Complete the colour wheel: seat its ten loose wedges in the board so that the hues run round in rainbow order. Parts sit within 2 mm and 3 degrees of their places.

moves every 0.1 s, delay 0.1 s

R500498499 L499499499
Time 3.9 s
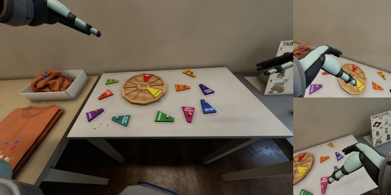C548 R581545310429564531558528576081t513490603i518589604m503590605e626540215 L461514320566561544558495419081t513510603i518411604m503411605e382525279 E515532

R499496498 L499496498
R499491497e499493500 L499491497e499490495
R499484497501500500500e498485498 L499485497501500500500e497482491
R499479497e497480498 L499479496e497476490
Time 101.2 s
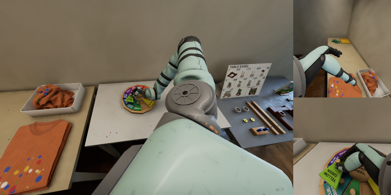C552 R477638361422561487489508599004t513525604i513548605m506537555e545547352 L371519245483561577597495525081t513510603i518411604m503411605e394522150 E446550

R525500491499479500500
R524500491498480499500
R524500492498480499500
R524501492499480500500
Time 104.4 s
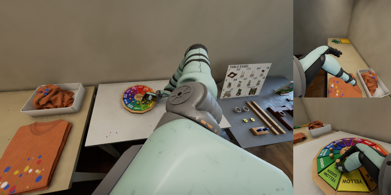C552 R497649353440562450437501578005t513525604i513547605m506537555e554554349 L371519245483561577597495525081t513510603i518411604m503411605e393522150 E446550

hold
hold
R500498499500500499500t500503499i500497499
R500498499501500499500t500499500i500499500
R500499499501500499500i500501500
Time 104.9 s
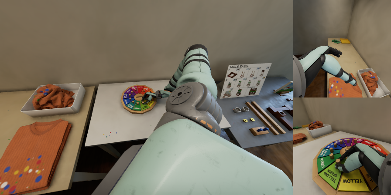C552 R497649353440562450437501578005t513525604i513548605m506537555e554554349 L371519245483561577597495525081t513510603i518411604m503411605e393522150 E446550

R501499499501500499500t500499500i500502500
R501498498501500499500t500498500i500503500
R500498498501500499500t500497500i500503500
R500498499501500499500t500491500i499511500m500500502
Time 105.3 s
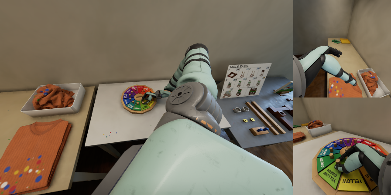C552 R497649353440564451438501578007t513523604i513550606m506537555e554553349 L371519245483561577597495525081t513510603i518411604m503411605e393522150 E446550

R500496500501500499500t500493500i499511500
R500487499t500496500
R501478500t500500501m500500502
R504471506m500500505
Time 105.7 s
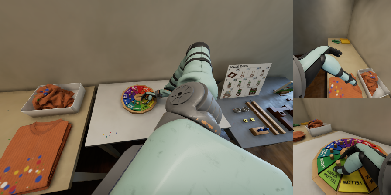C552 R497647353441565452438501578020t513516604i513560606m506537557e555550349 L371519245483561577597495525081t513510603i518411604m503411605e393522150 E446550

R508468514t500501500
R514471526499500501500
R519475537499500502500
R522477544
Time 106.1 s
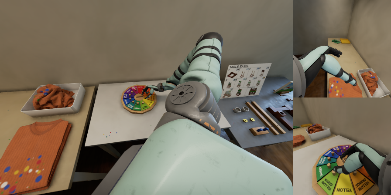C552 R500635360441565452438501578019t513517605i512561606m506537562e561541346 L371519245483561577597495525081t513510603i518411604m503411605e393522150 E446550

R524476547499500502500
R522477544499500502500
R520479538e493502504
R514484527500501501500
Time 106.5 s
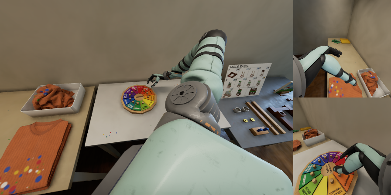C552 R510625380440563451437501578019t513517604i512561606m506537562e562539345 L371519245483561577597495525081t513510603i518411604m503411605e393522150 E446550

R508489516
R504494507500500501500
hold
hold
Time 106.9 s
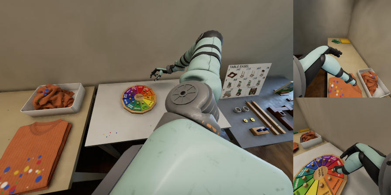C552 R515621389439562451437500578019t513517604i512561606m506537562e559540346 L371519245483561577597495525081t513510603i518411604m503411605e393522150 E446550

hold
hold
hold
hold
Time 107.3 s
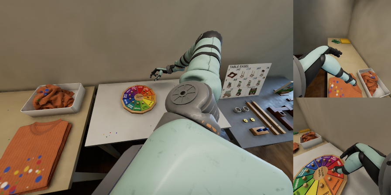C552 R515621389439562451437500578019t513517604i512561606m506537562e559541346 L371519245483561577597495525081t513510603i518411604m503411605e393522150 E446550

hold
hold
hold
hold
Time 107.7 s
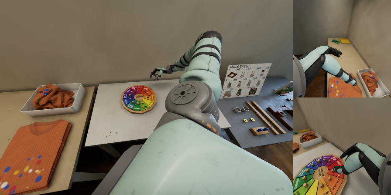C552 R515621389439562451437500578019t513517604i512561606m506537562e559541346 L371519245483561577597495525081t513510603i518411604m503411605e393522150 E446550

done
